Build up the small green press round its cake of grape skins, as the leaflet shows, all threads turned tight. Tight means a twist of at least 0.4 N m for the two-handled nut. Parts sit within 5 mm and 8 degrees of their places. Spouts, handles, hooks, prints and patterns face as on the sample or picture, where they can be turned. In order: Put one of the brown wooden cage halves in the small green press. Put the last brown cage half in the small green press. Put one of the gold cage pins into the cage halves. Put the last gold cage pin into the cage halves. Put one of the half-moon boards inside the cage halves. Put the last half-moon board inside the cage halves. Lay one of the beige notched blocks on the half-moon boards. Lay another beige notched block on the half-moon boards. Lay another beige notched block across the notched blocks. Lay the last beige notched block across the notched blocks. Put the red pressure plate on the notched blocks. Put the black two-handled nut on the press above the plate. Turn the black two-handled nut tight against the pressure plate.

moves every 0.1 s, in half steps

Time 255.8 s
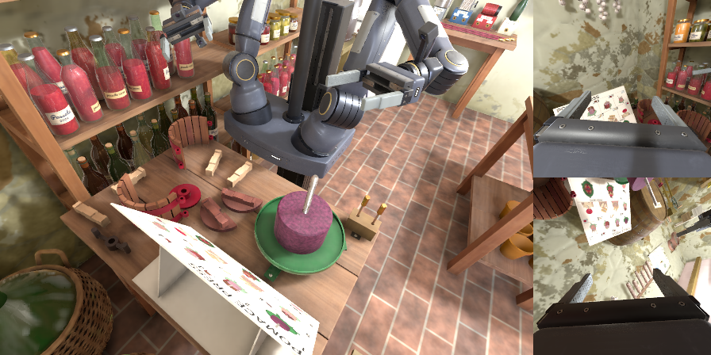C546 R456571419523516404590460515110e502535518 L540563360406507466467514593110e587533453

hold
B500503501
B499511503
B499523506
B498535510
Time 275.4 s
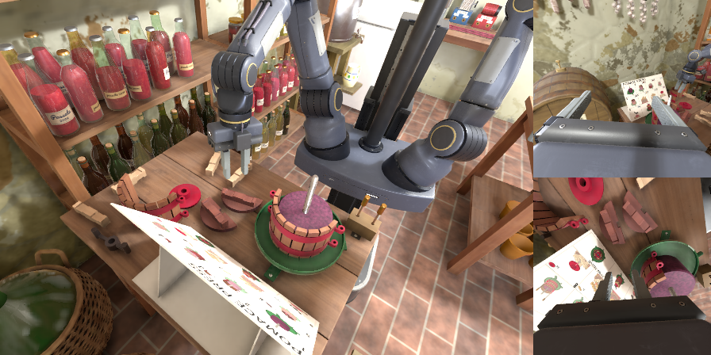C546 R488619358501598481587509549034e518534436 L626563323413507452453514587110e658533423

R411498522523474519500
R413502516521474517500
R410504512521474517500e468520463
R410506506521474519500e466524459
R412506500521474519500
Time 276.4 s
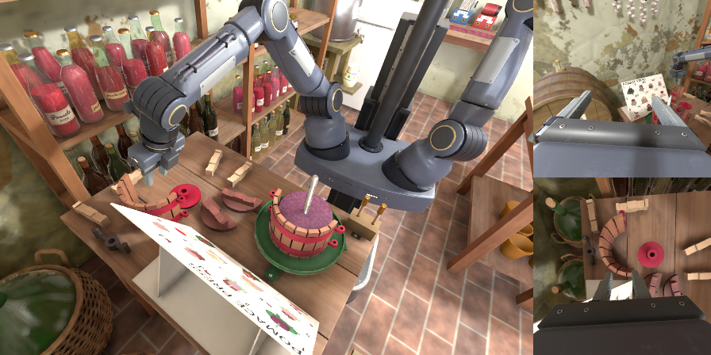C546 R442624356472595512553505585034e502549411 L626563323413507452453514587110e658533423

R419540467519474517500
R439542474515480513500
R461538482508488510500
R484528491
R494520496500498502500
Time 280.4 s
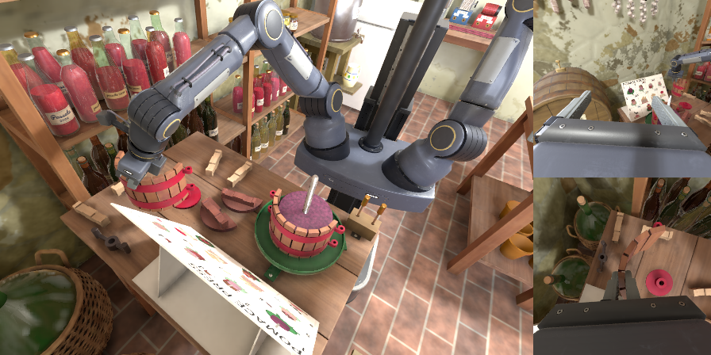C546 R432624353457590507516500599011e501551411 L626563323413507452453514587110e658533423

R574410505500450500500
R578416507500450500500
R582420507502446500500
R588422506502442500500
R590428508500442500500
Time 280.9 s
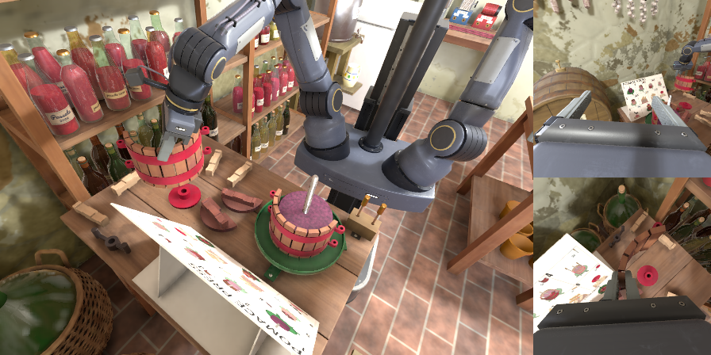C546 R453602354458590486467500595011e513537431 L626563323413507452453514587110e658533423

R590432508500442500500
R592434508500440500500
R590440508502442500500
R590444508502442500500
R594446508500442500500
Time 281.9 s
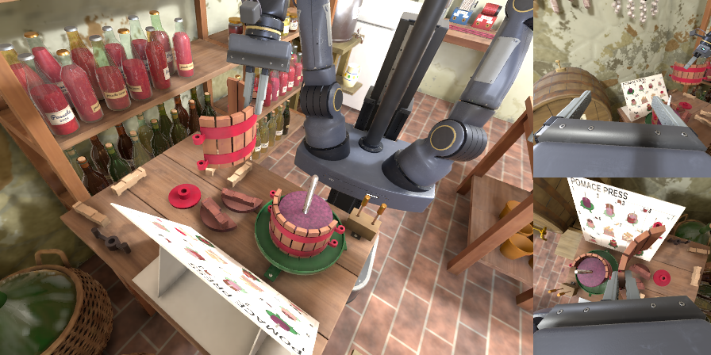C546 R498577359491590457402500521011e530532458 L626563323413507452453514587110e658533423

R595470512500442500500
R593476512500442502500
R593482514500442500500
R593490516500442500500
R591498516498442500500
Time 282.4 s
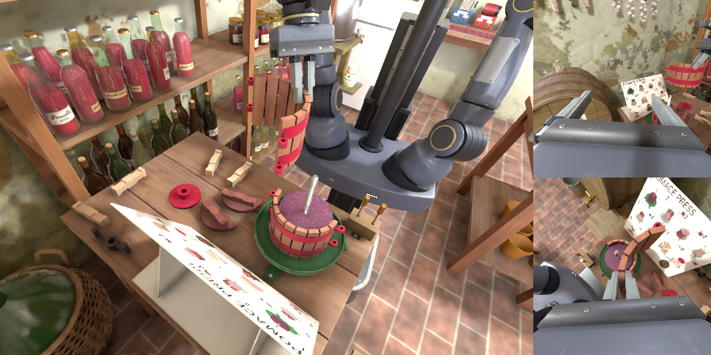C546 R526571363517590460407500462011e532532462 L626563323413507452453514587110e658533423

R591510516498442500500
R591524516500442500500
R581548517500448502500
R565570513500458500500
R544588510500470500500
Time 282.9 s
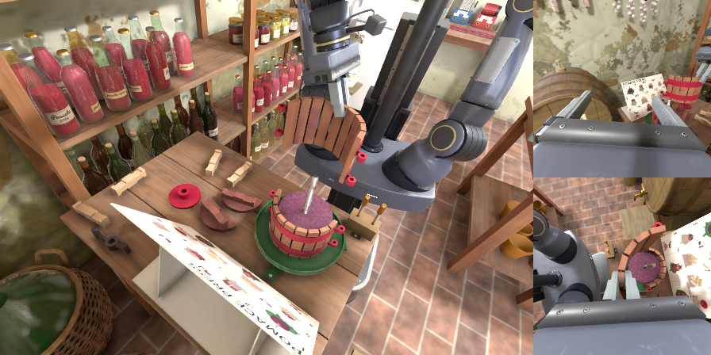C546 R548582367534590472436500423011e530533462 L626563323413507452453514587110e658533423

R526600507500484500500
R510608504500494500500
R500608502
R496610500
R496606502
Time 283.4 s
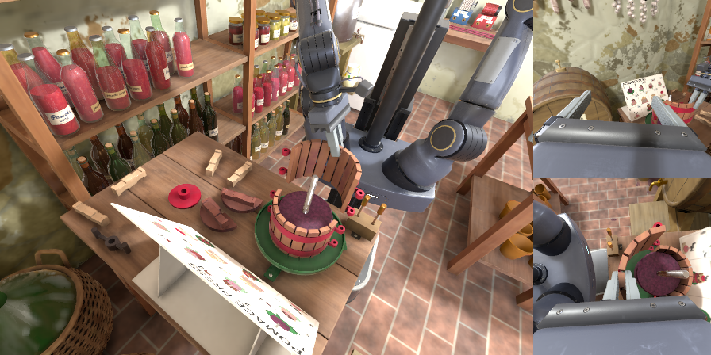C546 R552610368537590475443501418011e528532456 L626563323413507452453514587110e658533423

R496590502
R498572502
R498548500
R498530502498500502500
R498514502
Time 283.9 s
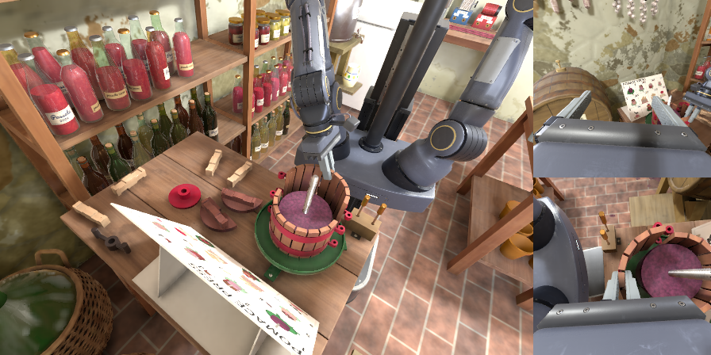C546 R551628368536590475442501418011e524532447 L626563323413507452453514587110e658533423

R498504502
hold
R500496500
hold
hold
R498510498
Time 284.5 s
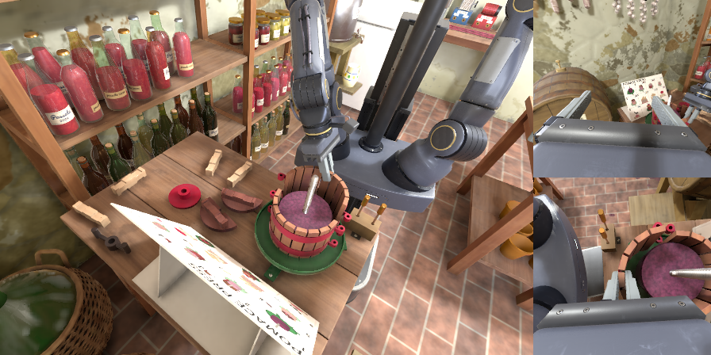C546 R551629368536590475443500418011e524532447 L626563323413507452453514587110e658533423

R496522496
R496528494
R494524492498498502500
R492514490
R487504487498500500500
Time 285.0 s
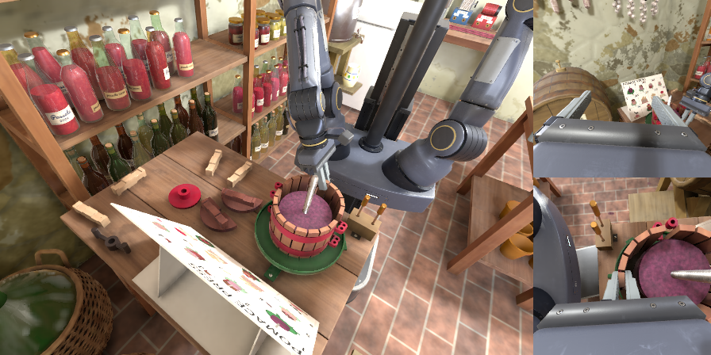C546 R550636366536590475443500418011e521533440 L626563323413507452453514587110e658533423

R487498483
R487496485
R489496486
R492498490
hold
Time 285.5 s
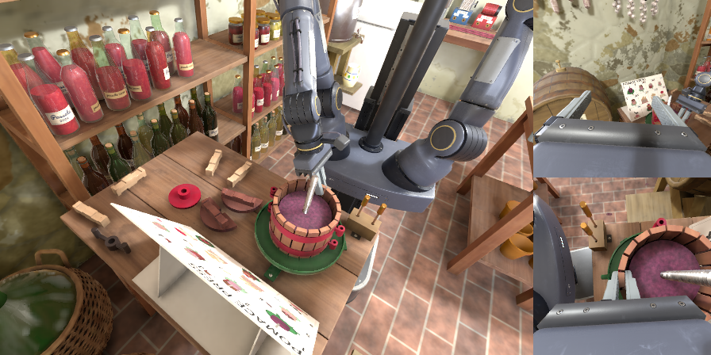C546 R547636362536590475443500418011e519533437 L626563323413507452453514587110e658533423

hold
R500496502
hold
R500500500500500500511
hold
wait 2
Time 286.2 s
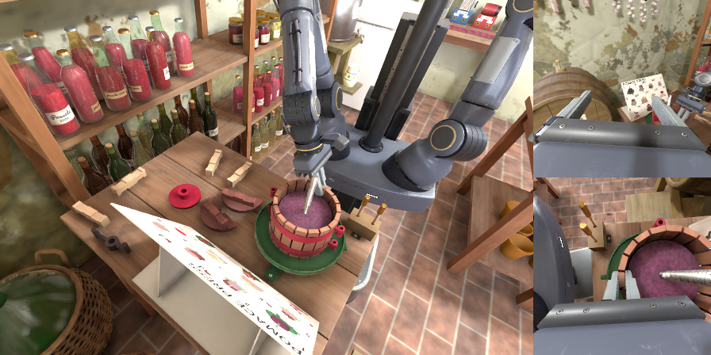C546 R547636362536590475443500418011e519533436 L626563323413507452453514587110e658533423

hold
hold
hold
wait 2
R494480508
R487460513
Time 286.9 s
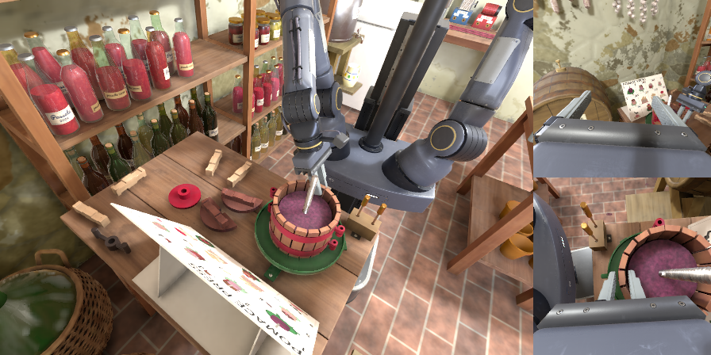C546 R546634362536590475443500418022e520533438 L626563323413507452453514587110e658533423

R485446513
R490446510500502500512
R516450503500508500500
R546458496500516502500
R576474489502526502500
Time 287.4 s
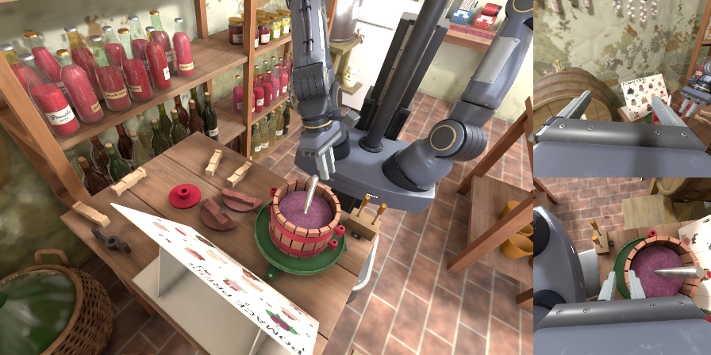C546 R548622364534590472438499421022e525532448 L626563323413507452453514587110e658533423

R597488484502534500500
R603502484502536500500
R602510486502536500500
R602522486502538500500
R600530486502536500500
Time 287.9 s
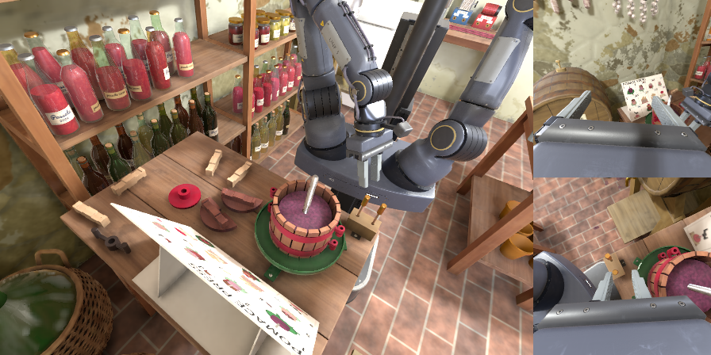C546 R577624359521591465415499447034e526531438 L626563323413507452453514587110e658533423

R580532489500530500500
R554528492500520498500
R526520497500512498500
R510514500
R502508502e500502488
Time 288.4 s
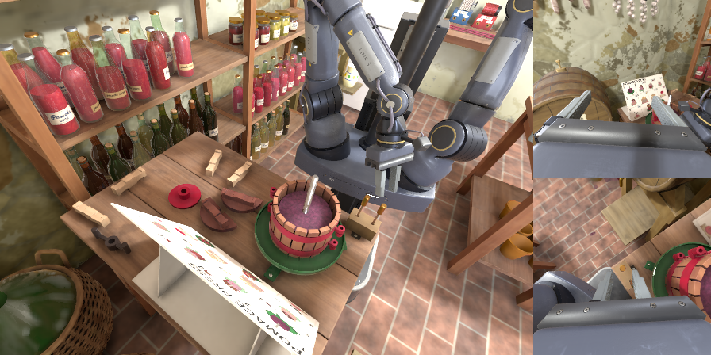C546 R587630358517591462409500459034e533530425 L627563323413507452453514587110e658533423

R500504502
hold
hold
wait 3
R498500500
hold
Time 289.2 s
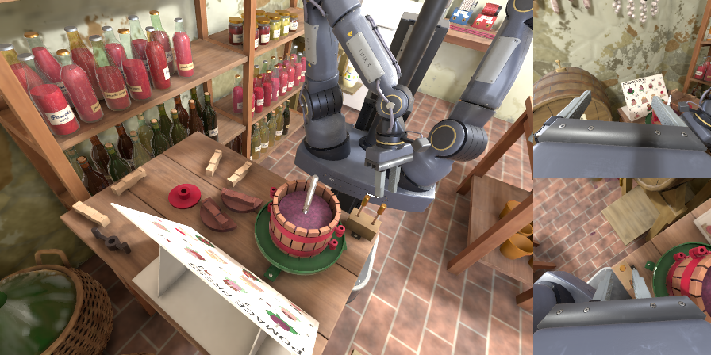C546 R587630358517591462409500459034e532530424 L627563323413507452453514587110e658533423

hold
hold
R502516496
R504532490
R505538486
R505536484
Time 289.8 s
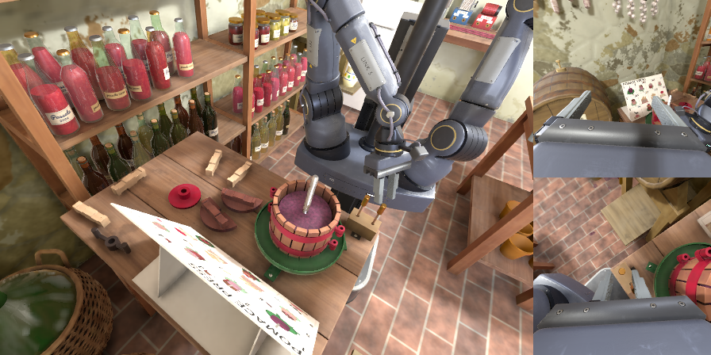C546 R588636356517591463409500459034e535531418 L627563323413507452453514587110e658533423

R505534486
R504528490
R502516496
hold
hold
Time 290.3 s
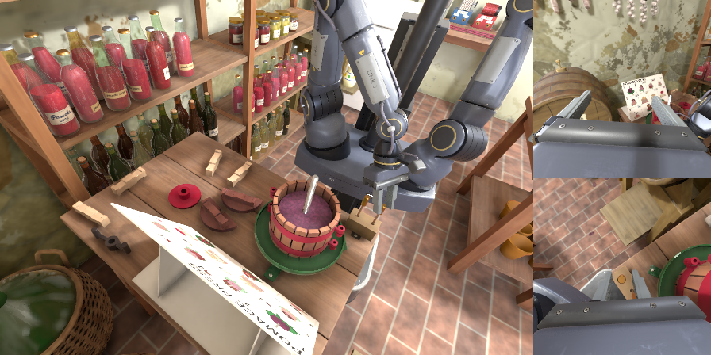C546 R589642353517591463409500459034e539532412 L627563323413507452453514587110e658533423

R500498500500500500466
hold
hold
R498500502
hold
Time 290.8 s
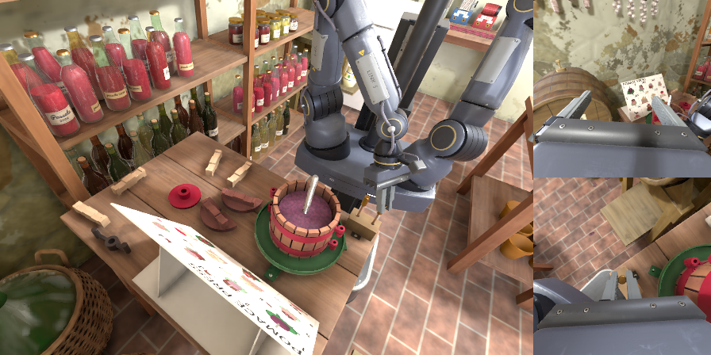C546 R589642353517591463409500459013e539532412 L627563323413507452453514587110e658533423

hold
hold
hold
R498488502
R498472502
R498446500
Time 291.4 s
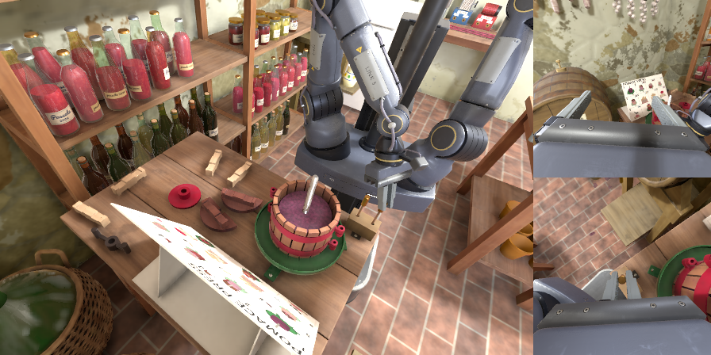C546 R589638353517591463409501459013e537532413 L627563323413507452453514587110e658533423

R498428500
R492420496
R482420491
R463424478
R444424464
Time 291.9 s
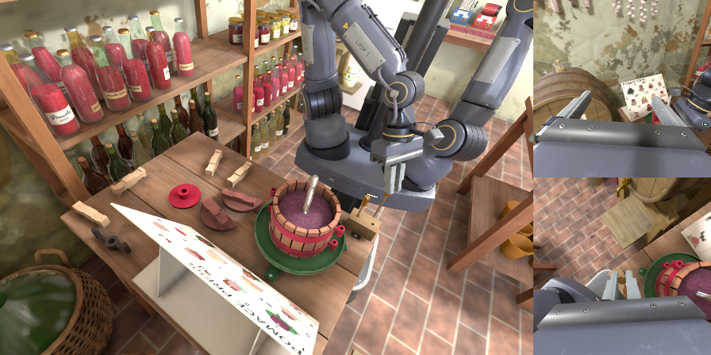C546 R583618350517591463409500459013e529531425 L627563323413507452453514587110e658533423

R434430459
R428432455
R428438455498500500500
R426442453
R422448451
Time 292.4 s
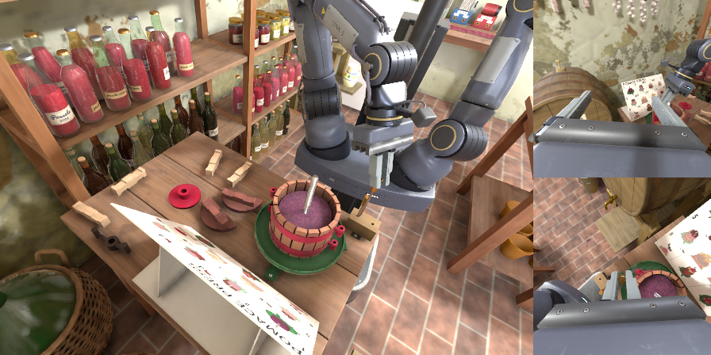C546 R565601337517591462409500459013e524532430 L627563323413507452453514587110e658533423

R428460455
R447476466
R469492481
R488502493
R496504498498500500500
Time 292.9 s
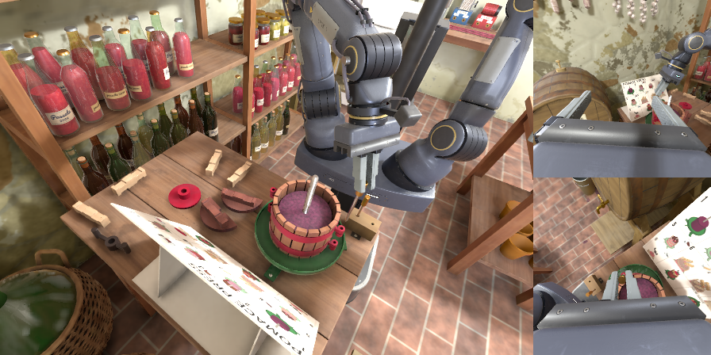C546 R555597330517591462409500459013e522533427 L626563323413507452453514587110e658533423

R498504500
hold
hold
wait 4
R502498504
hold
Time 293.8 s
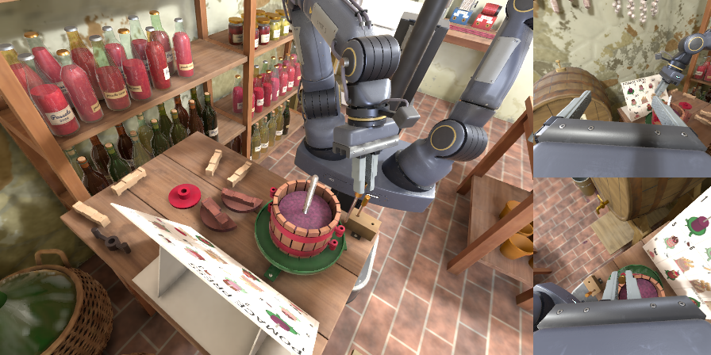C546 R554598330517591462409500459013e522533427 L626563323413507452453514587110e658533423

hold
hold
R500510502
R500520504
R500526506
R500522506500500502500
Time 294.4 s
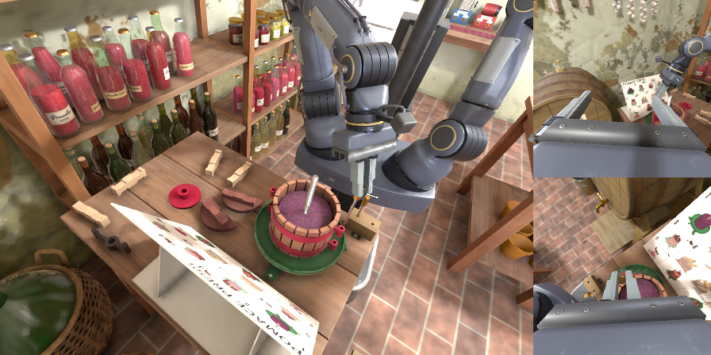C546 R555601331517591462409500459013e522533427 L626563323413507452453514587110e658533423

R500520504
R502516502
R500516502
R500512502
R500506502
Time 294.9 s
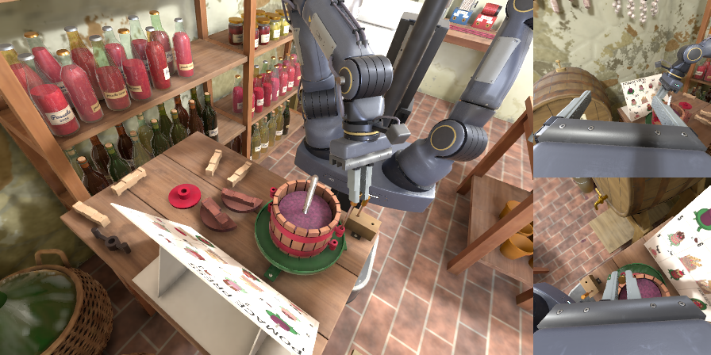C546 R555606331517591462409499459013e522533426 L627563323413507452453514587110e658533423

R500502502
hold
hold
R500508502
R500520502
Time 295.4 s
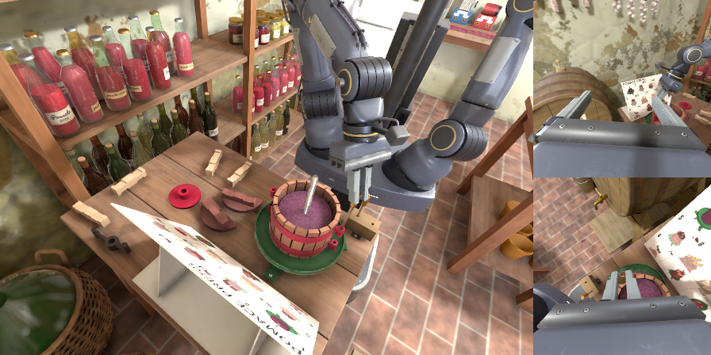C546 R555607331517591462409499459013e522533426 L627563323413507452453514587110e658533423

R500528502
R500532500
R500538502
R500540502
R500540502
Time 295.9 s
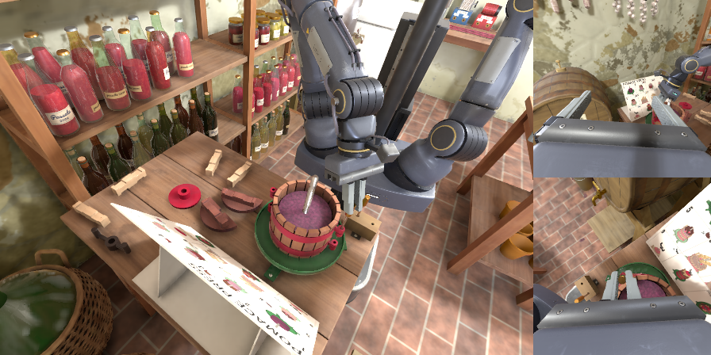C546 R555617331517591462409499459013e521534422 L626563323413507452453514587110e658533423

R500536502
R500532502
R500526502
R500526502
R500524502
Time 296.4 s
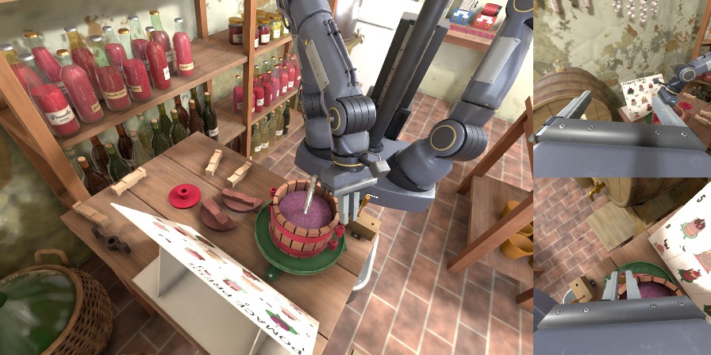C546 R555625331517591462409499459013e521535418 L626563323413507452453514587110e658533423

R500522502
R500516502
R500510502
hold
hold
R500500502500500500512
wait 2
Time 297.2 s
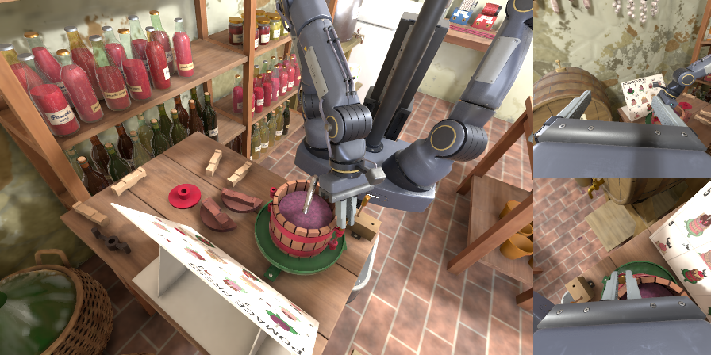C546 R555629331517591462409499459013e521536416 L627563323413507452453514587110e658533423

hold
hold
hold
hold
hold
R498480508
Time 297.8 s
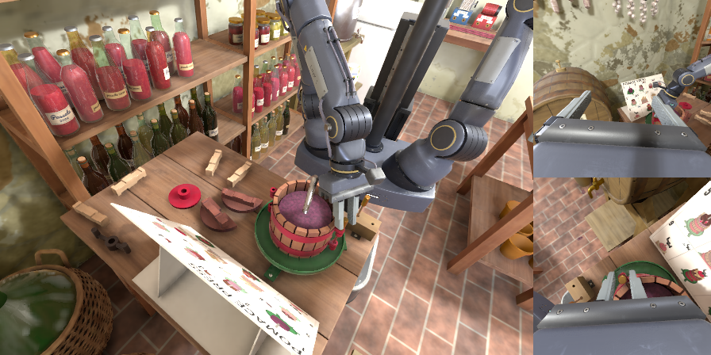C546 R555629331517591462409499459025e521536416 L626563323413507452453514587110e658533423

R495462516
R495450520
R499448522500498500509
R511456526502490500500
R523468535502482500500
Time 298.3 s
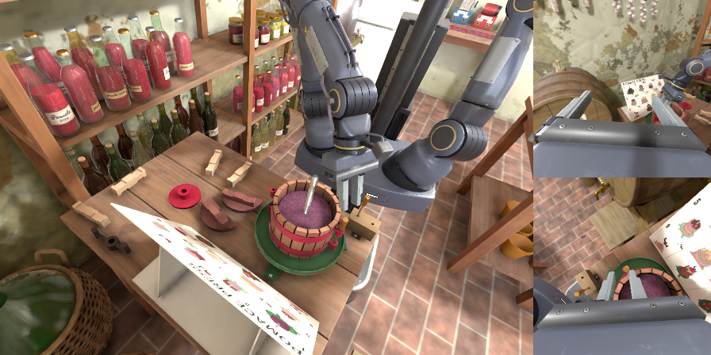C546 R555617337518591463411499454025e521534426 L627563323413507452453514587110e658533423

R538486548502474500500
R551502562502468500500
R555516568502464502500
R555526568502464502500
R555536568502464500500
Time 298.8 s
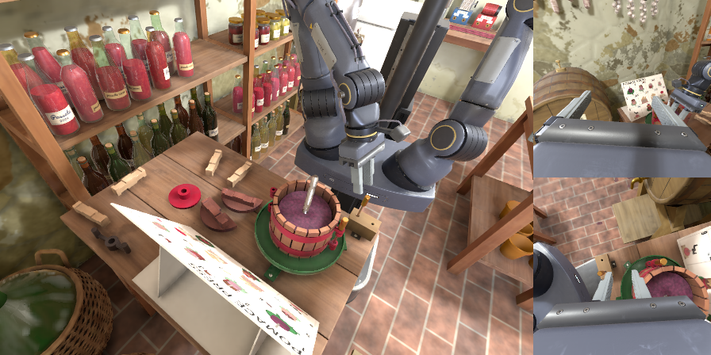C546 R568620353527592471429499430034e522532433 L627563323413507452453514587110e658533423

R553544566502466500500
R540542550502474500500
R528536537502482500500
R513526519500490500500
R504516508
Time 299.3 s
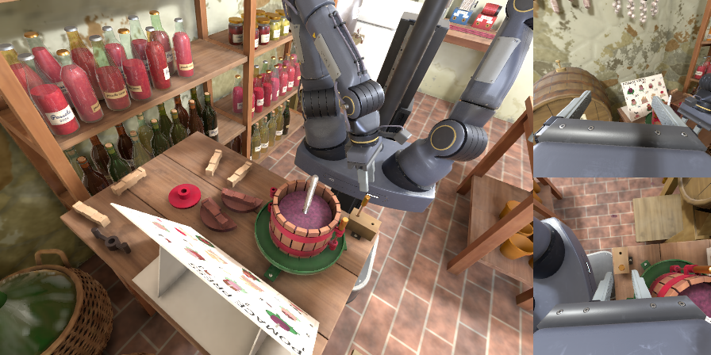C546 R576630363531592477442500418034e521533431 L627563323413507452453514587110e658533423

R502506502500498500500
R500502502
hold
hold
hold
R506516498
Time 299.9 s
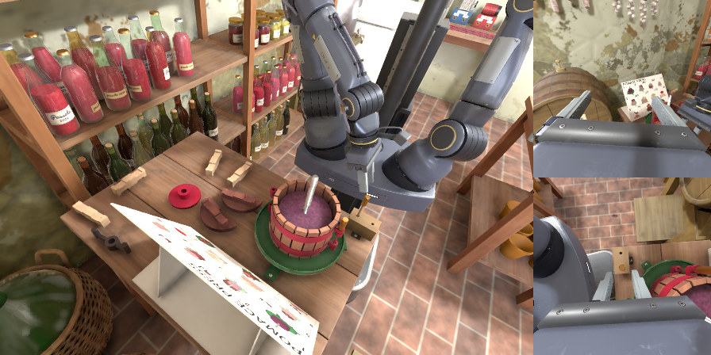C546 R576630363532592477443500418034e521533430 L627563323413507452453514587110e658533423

R510532494
R512538492
R514538491
R512536494
R510528494
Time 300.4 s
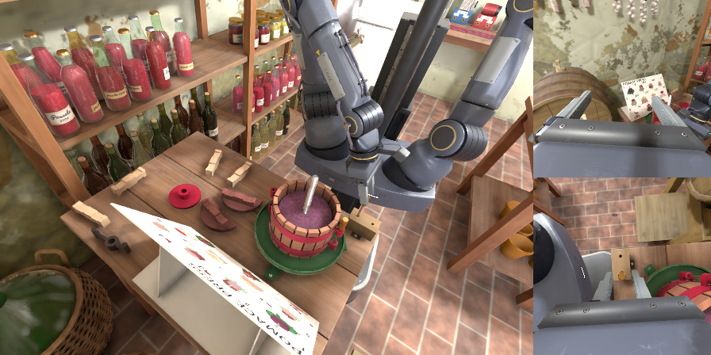C546 R579641361532592478443500418034e522535419 L627563323413507452453514587110e658533423

R506516498
hold
hold
R500498500500500500466
hold
hold
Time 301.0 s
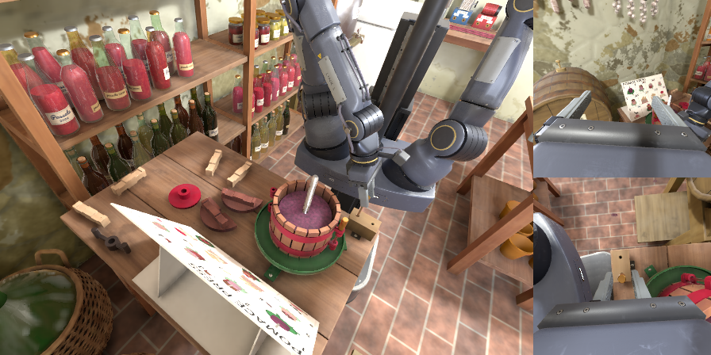C546 R580642360532592478443500418027e523535416 L627563323413507452453514587110e658533423

hold
hold
hold
hold
hold
R498486500
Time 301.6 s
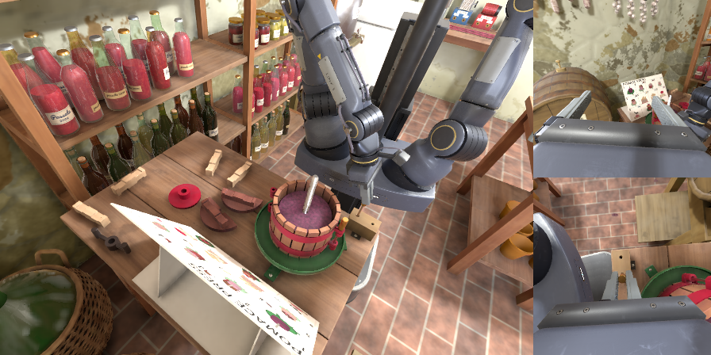C546 R580642361532592478443501418013e523535416 L627563323413507452453514587110e658533423

R498470500
R498448500
R498428502
R496408502498502500500
R492398502
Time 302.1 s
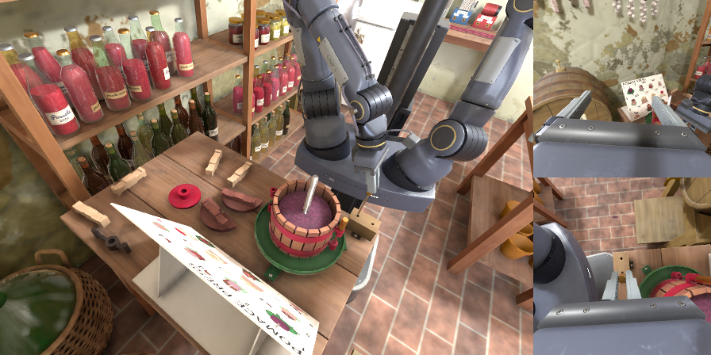C546 R580627361532592478442500418013e522533428 L627563323413507452453514587110e658533423

R480394503500504500500
R464402503500508500500
R444412504500512500500
R428422505500514500500
R412438506500518500500
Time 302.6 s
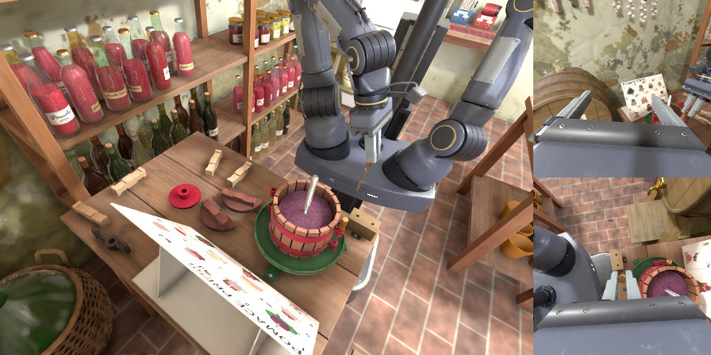C546 R569602361530592475436500423013e525531448 L627563323413507452453514587110e658533423

R402452504502520500500
R396468504502522502500
R394480506500522502500
R392492506500522502500
R390500507500522500500
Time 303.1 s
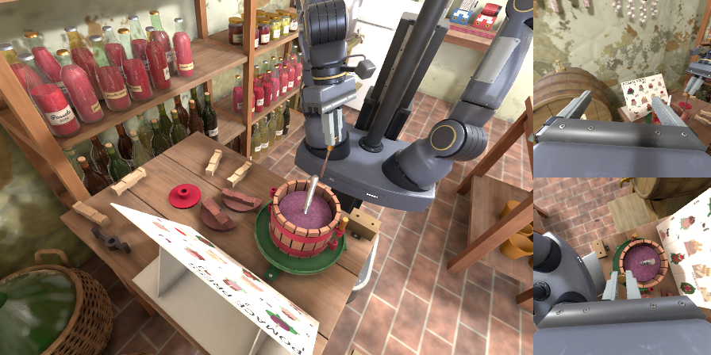C546 R541594362524592470422500437013e529532457 L627563323413507452453514587110e658533423

R392512506500522500500
R398520506500522502500
R422524505502516502500
R448522504502510502500
R476516503
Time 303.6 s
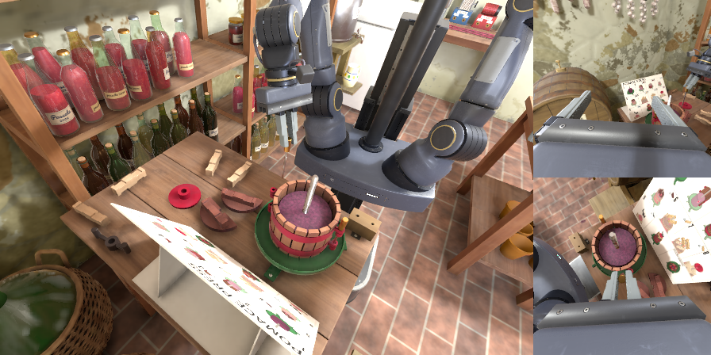C546 R520599363520593468414501449013e529532456 L626563323413507452453514587110e658533423

R490512502500502500500
hold
R500502500
hold
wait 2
R496504492498502500500
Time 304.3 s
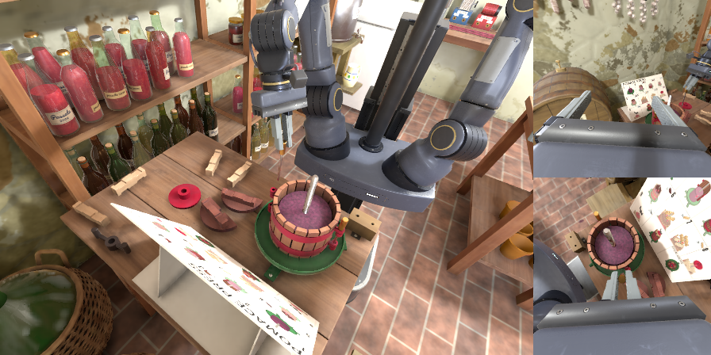C546 R517601363519593468413500451013e529532456 L626563323413507452453514587110e658533423

R491508484
R489512482498500500500
R489512486
R494512492
R498512498
